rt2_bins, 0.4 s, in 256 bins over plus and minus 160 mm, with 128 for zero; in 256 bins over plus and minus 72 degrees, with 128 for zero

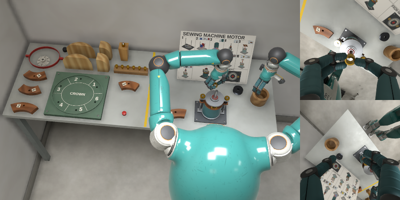R 413 -215 307, -1 0 -100, -78 62 0, 67, tips 0 -43 146, 12 41 147, -12 41 147. L 427 5 258, 1 3 -100, 52 -85 -2, 15, tips 0 18 129, 12 -15 131, -12 -14 131. Base. Camera -562 209 1668, 52 7 -85, 12 -99 -1

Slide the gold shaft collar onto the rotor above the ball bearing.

0 128 128 128 128 128 128 121 128 128 128 128 128 128 128 128 128 118 119 119 128 128 126 253 128 128 128 128 128 128 128 128 128 128 128 128
